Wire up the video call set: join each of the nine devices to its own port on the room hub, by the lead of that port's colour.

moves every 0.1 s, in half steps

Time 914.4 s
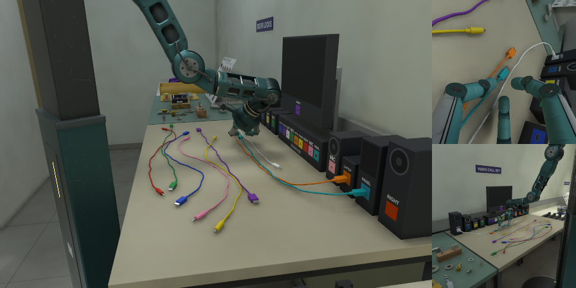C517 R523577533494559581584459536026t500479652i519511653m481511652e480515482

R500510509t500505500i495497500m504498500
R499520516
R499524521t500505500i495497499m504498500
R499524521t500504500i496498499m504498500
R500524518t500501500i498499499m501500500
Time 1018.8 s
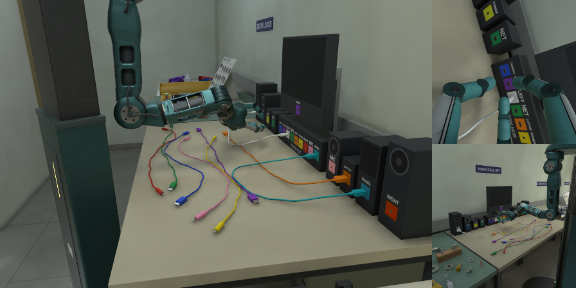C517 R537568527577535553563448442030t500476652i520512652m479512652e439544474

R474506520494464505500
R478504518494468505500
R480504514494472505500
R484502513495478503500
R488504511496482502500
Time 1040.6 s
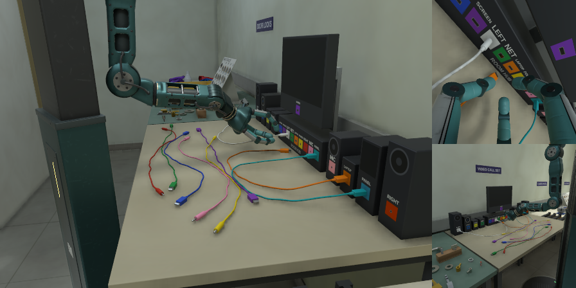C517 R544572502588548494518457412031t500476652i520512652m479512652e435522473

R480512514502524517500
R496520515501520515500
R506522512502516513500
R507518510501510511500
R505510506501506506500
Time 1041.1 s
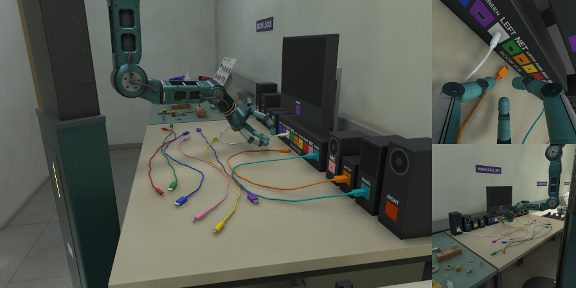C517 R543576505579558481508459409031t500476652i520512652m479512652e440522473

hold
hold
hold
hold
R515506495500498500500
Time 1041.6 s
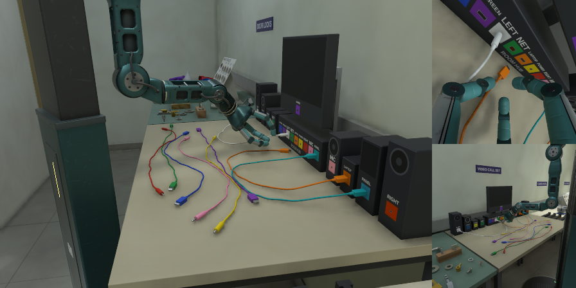C517 R543576505578559480508459409031t500476652i520512652m479512652e441522473

R530512494
R540516491500498500500
R545518491
R540522491500498500500
R530524494
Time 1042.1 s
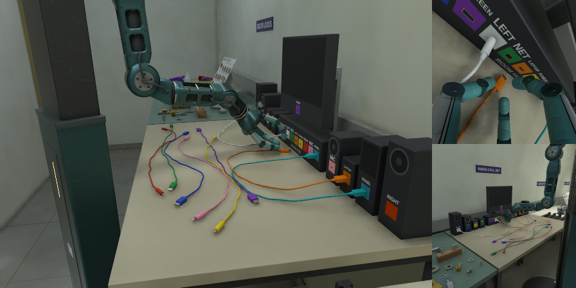C517 R552580503579559482509459409031t500476652i520512652m479512652e449522477

R518522495
R510518497
R504512498
hold
hold
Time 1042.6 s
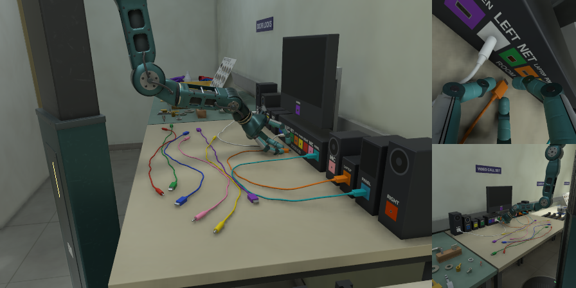C517 R555583503579559482510460409030t500477652i520512652m479512652e452522477

Rt500504500i496498500m504498500
Rt500509500m508495500
Rt500504500i496498500m504498500
R500504500i496498500
Rt500498500i496498500m499501500
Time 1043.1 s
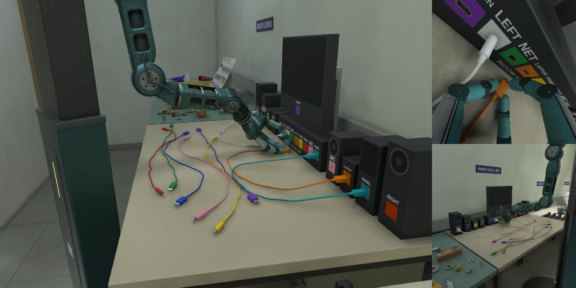C517 R555584503579559482510460409021t500482652i516509652m483510653e452522477

Rt500501500i499500500m501499500
Rt500506498i494497497m508495497
Rt500511495i488493493m515491492
Rt500512494i487493492m516491491
Rt500508497i497498498m510494495
Rt500506498i504502502m508495496
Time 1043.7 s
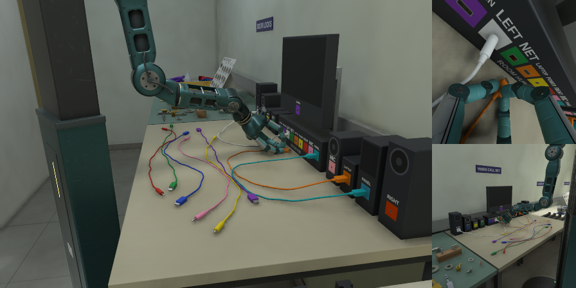C517 R555584503579559482510460409008t500483652i503502646m485509652e452522477

hold
hold
R500496500i501500501
R500486500
R498474501
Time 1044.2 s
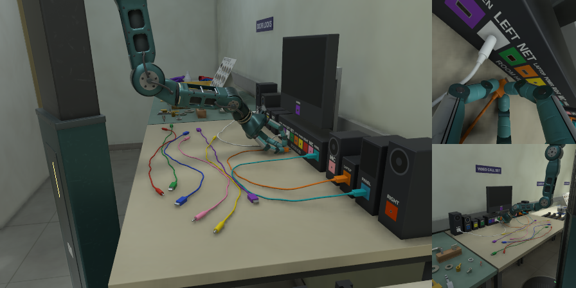C517 R555582503579559482510459409013t500482652i508504649m485509652e451522477

R494466501
R487466497499492498500
R485470492500482500500
R484474486500474500500
R484474481500468500500
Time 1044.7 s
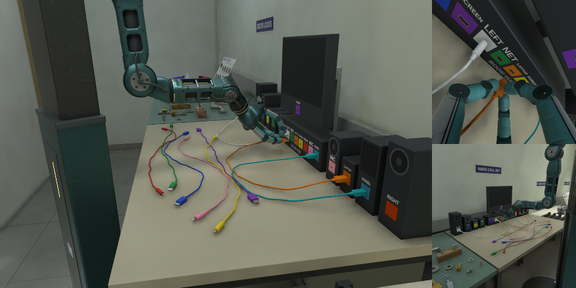C517 R552574502580559489517459410012t500482652i508504649m485509652e446522475

R483478479500466500500
R487482482500466500500
R499498489500476500500
R516516496499486498500
R526526503
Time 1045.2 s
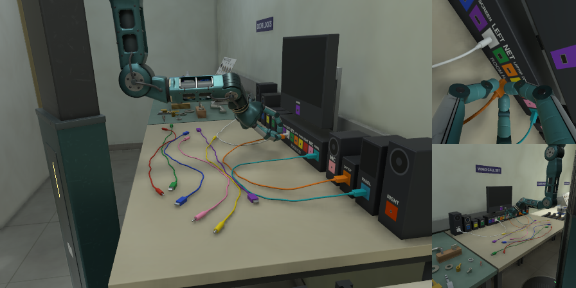C517 R550570499580559510540460418012t500482652i508504649m485509652e446522475

R529524503
R517516503
hold
hold
hold
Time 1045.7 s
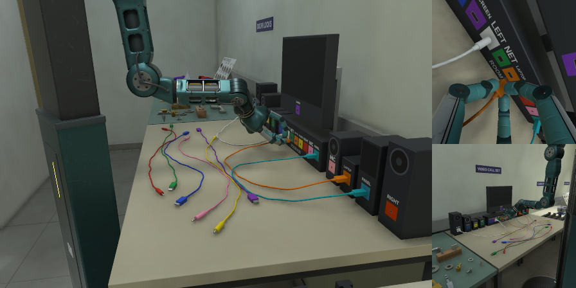C517 R554574499580558511541459419012t500482652i508504649m485509652e450522476

hold
R510504502501500502500
R519504502501498502500
R521504503
R514504502
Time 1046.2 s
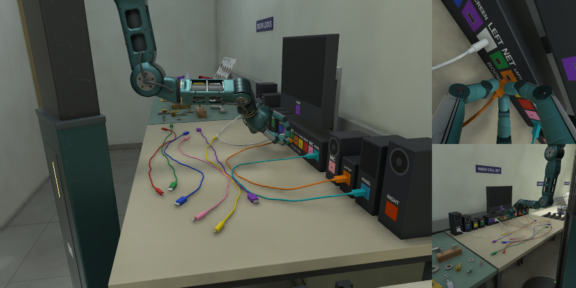C517 R557574499580559512542460419012t500482652i508504649m485509652e453522476

R513502503
R508502503
hold
R504502500t500507497i499499499m510495496
Rt500509496i497498498m511493494
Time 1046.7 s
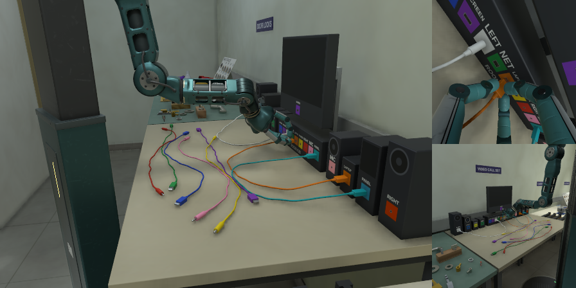C517 R558574500580559512542460419012t500482652i507504649m485509652e455522476

Rt500507497i499499500m510495496
Rt500509496i497498499m512493494
R505502502t500511495i496498498m514492493
R507502501t500512495i495497497m516491492
Rt500513494i495497496m517490490
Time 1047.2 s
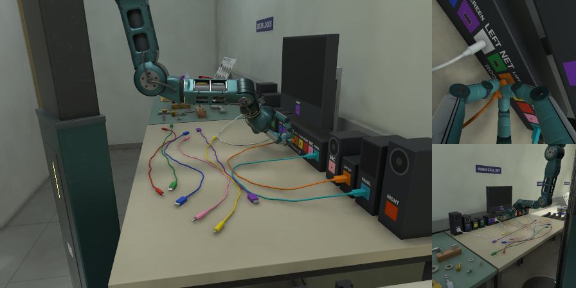C517 R559575500580559512542460419007t500483652i502501646m485509652e455522476

Rt500513494m518490490
R505502502
hold
Rt500516492i497498498m521488487
R507502501t500523487i489494492m529483479
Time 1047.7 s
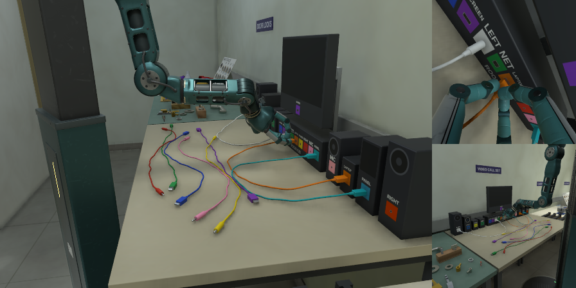C517 R559575500580559512542460419007t500484652i498499643m485509652e456522476

R510502502t500524486i489494491m530483478
R513502503m531483477
R514502502i491495493
hold
hold
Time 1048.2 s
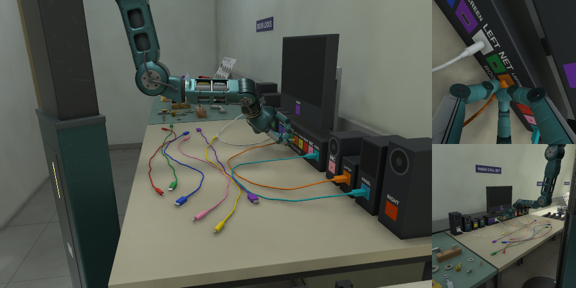C517 R559575500579559512542460419008t500484652i496498641m485508652e457522476

Ri493496494
hold
R510500502t500526484i491495493m533481474
R514500502t500527483i489494491m535480471
R517500503t500528483m535479471
R519500502i491495492
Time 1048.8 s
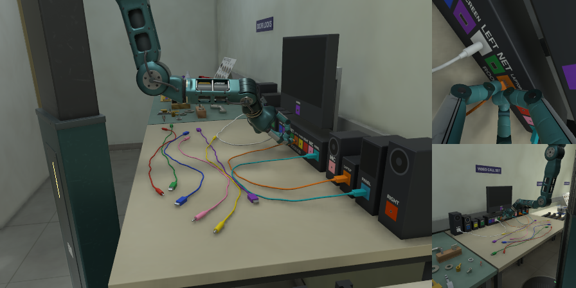C517 R560575500579560512542460419011t500487650i488493635m487507651e457522476

R518500504t500524485i498499499m532481474
R520500504t500522486i503502503m530482476
Rt500521487i504503504m529483478
Rt500520488i504503504m528484480
Rt500519489m527484481
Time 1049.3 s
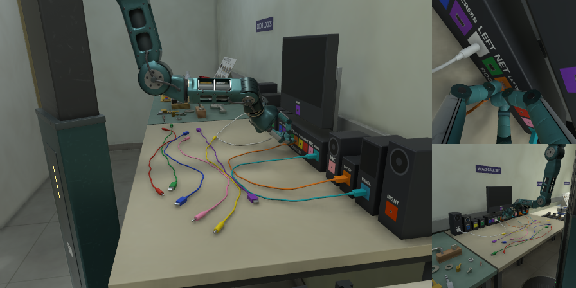C517 R561574500579560512542460419010t500487650i490494637m487508651e459521476

hold
hold
hold
Rt500518490i501501501m526485481
R504502503t500515492i504502503m523487484
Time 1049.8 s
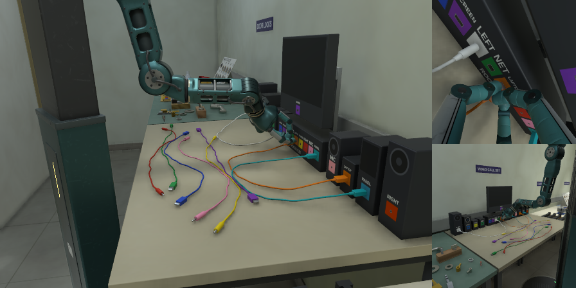C517 R562574500580559512542460419009t500487650i491495638m487508652e459521476

R500502500t500505497i514508509m512493493
R497500499t500493501i525514513m498501499
R493496499t500489502i527516513m492505501
R486496498t500488502m490506501
R480496496t500494501i511506503m493504501
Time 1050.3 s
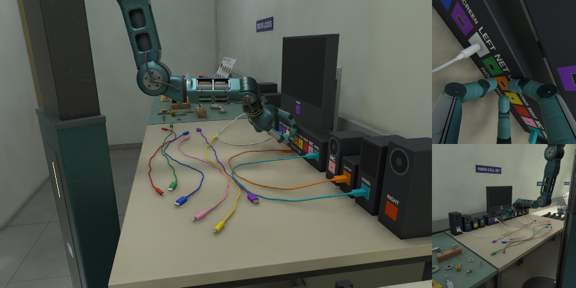C517 R560573500580559512542460419025t500477652i516509651m481511652e456522476

R473498496i507504502m498501501
R464500496t500501500i502501500
R459504494
R459508494
R466508495
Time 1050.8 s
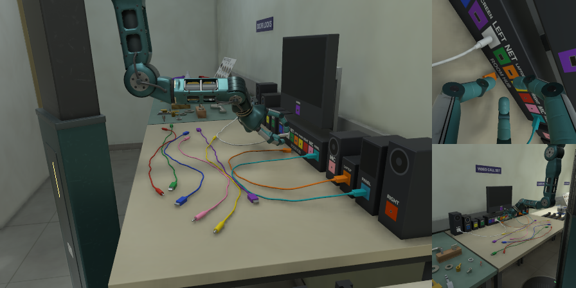C517 R551573498580559512542460419032t500476652i521512652m479512653e447522476

R474510497
R484508499
hold
hold
hold
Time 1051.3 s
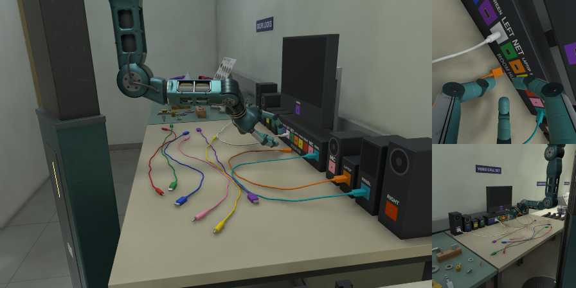C517 R547574498580559512542460419032t500476652i521512652m479512653e444522475

R504504503500506500500
R506506508500514500500
R509508513500518500500
R512508514500522500500
R514508515500524500500
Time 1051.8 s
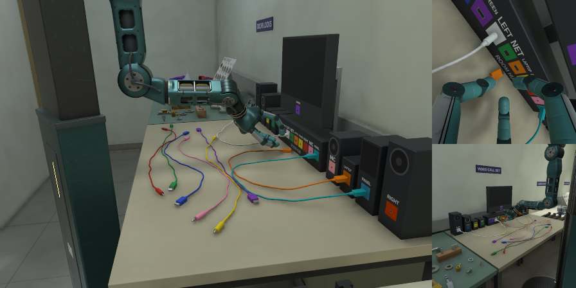C517 R549575500581559502532460414032t500476652i521512652m479512653e444522475

R513508516500524500500
R513508516500522500500
R513508513500522500500
R514512511500520500500
R514516511500516500500
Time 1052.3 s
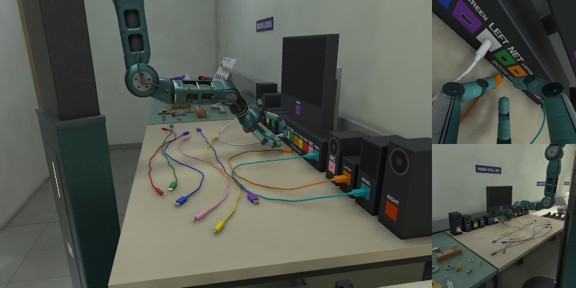C517 R553577503579559485513459410032t500476652i521512652m479512653e448522476

R518522504
R519530497
R518530495
R512526496
hold
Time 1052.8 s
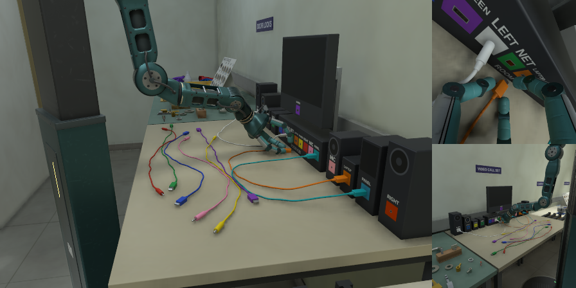C517 R557583503579559483510460409031t500477652i521512652m479512653e454522478

hold
R500508500
Rt500498501m499501500
Rt500509501i493496501m509495500
Rt500514501m510494501
Ri494496500m508496501
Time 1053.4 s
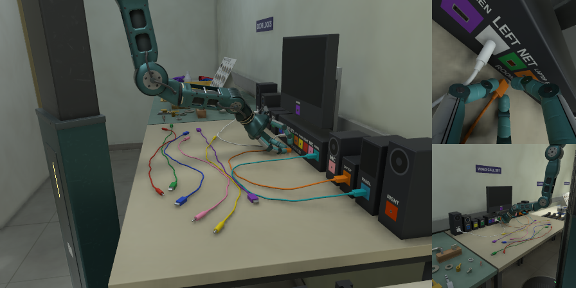C517 R557583503579559483510460409020t500483654i517510653m484509654e454522478

Rt500506500m503496500
Rm504496498
Rm504496498
Rm504496498
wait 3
R502500499
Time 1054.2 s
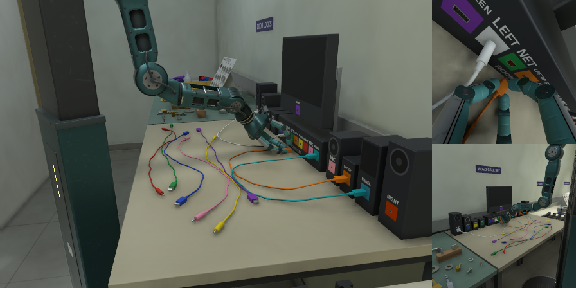C517 R557583503579559483510459409017t500484655i514508653m484509655e454522478

R499490498
R497476499
R494468501
R487466497500492500500
R480468492500484500500
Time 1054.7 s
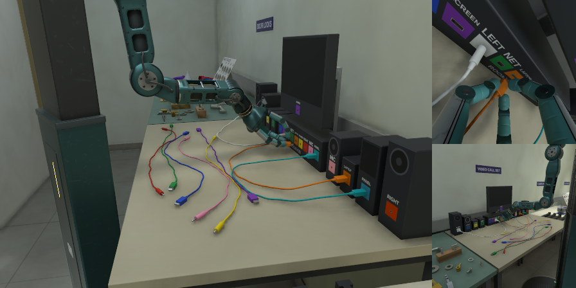C517 R556577503579559484512459409018t500484655i514508653m483510655e451522477

R477472485500476500500
R477476480500468500500
R477478480500466500500m506497498
R479482481500468500500
R496498488500476500500
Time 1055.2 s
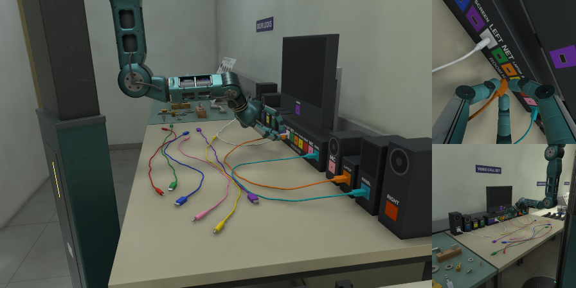C517 R549570499580559508538460417018t500484655i514508653m483510656e444522475

R513516495500486500500
R525526501
R526524503
R517516503
hold
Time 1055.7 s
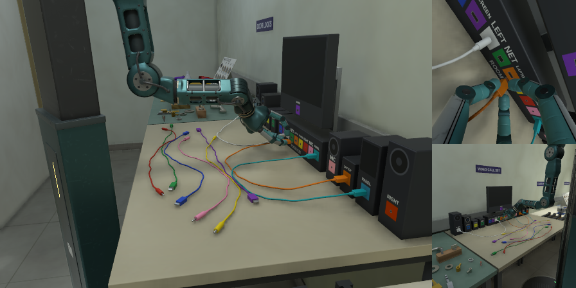C517 R554574499580559511541460418018t500484655i514508653m483510656e450522476

hold
hold
hold
R508500503500498500500
R516500505
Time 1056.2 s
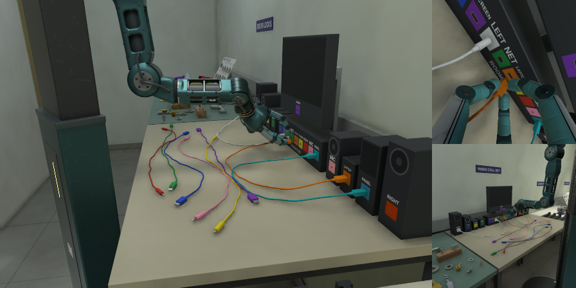C517 R555574499580559512542460419018t500484655i514508653m483510656e451522476

R518500504499498498500
R513502503
R510502502
R508502503
hold
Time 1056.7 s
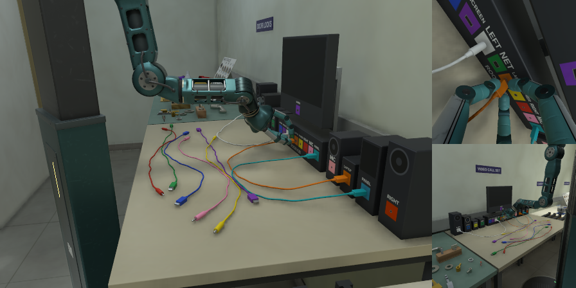C517 R558574500580559512542459419018t500484655i514508653m483510656e454522476

hold
hold
R504502500
R509502500
R512502501
hold
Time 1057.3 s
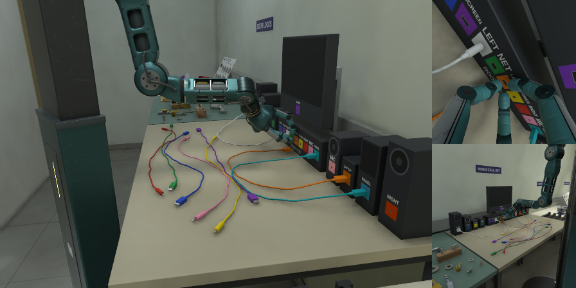C517 R559574500580559512542459419012t500488654i514508653m487507654e455522476

R503504501
hold
hold
hold
hold
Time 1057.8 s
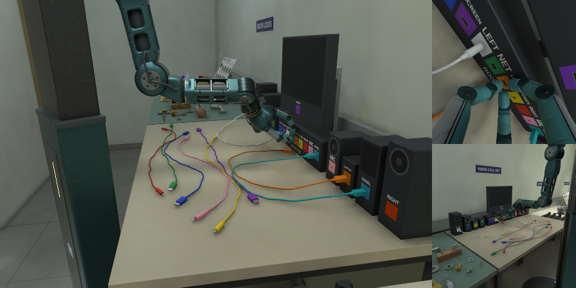C517 R559574500580559512542459419011t500489654i514508653m488507654e456522476

R495500503502504499500t500495499m497501499
R487498505502508499500t500489499i505503500m493504499
R473498509500514500500t500488499i507504500m491505499
R463502512498520501500
R454504516500526500500t500497500i503502500
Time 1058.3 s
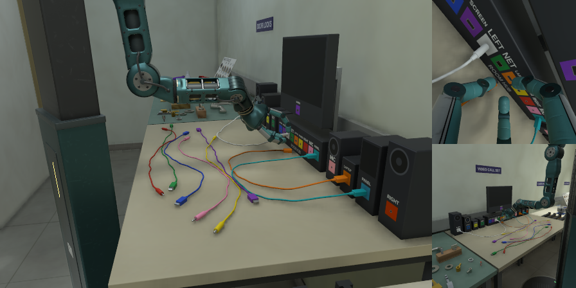C517 R554573502581559502532459415030t500476653i520512653m480511652e449522476

R450506516500528500500
R454510514500528500500
R463514512502524499500
R480516510503518501500
R493516508501514502500
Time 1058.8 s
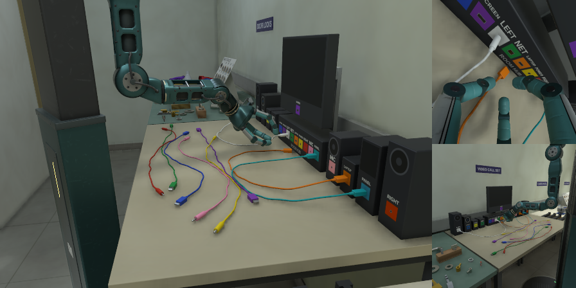C517 R544576505579559485513460409031t500476653i521512653m479512652e441522474

R501510506
hold
hold
hold
hold
hold
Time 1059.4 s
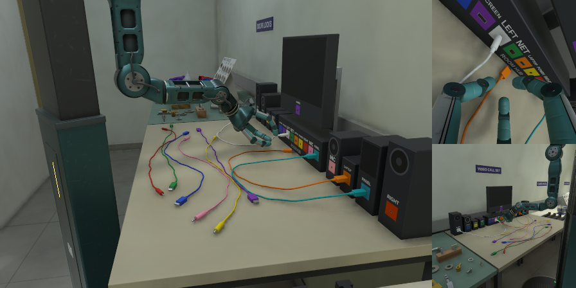C517 R545576505579559484511460409031t500476653i521512653m479512652e441522474

R516506496
R532512493
R546514490
R548516489500498500500
R542520490
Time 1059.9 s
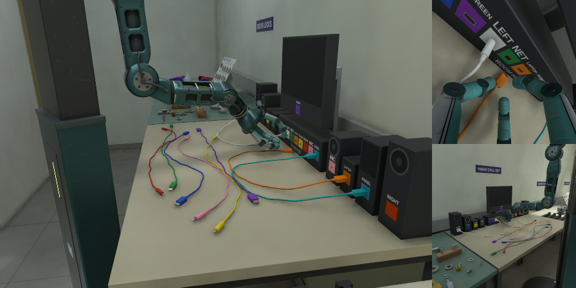C517 R553579503579559484512460409031t500476653i521512653m479512652e448522476

R532524493
R521524496
R510522497
hold
hold
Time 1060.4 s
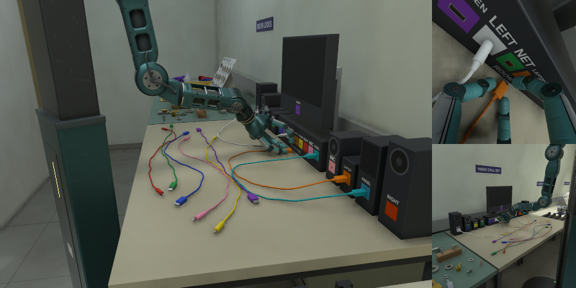C517 R558583502580559485512460409030t500477652i521512653m480512652e454522478

hold
Rt500502500i497498500m502499500
Rt500505500i495497500m506496500
Rm508495500
R500506500t500504500i495497499m504498500
Rt500501500i499499500m501499500
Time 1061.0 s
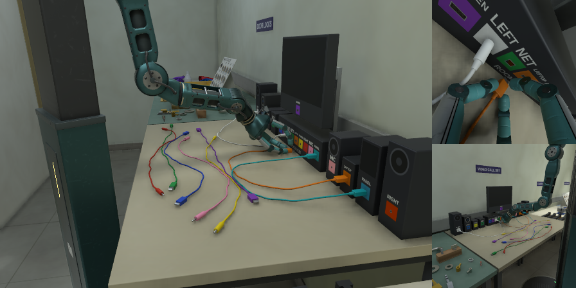C517 R558584503579559485512460409019t500482653i515509652m484509653e454522478

Rt500506498i492496497m508495496
Rt500512495i487492493m515491492
Rt500515493i483490490m519489489
hold
Rt500514493i494497497
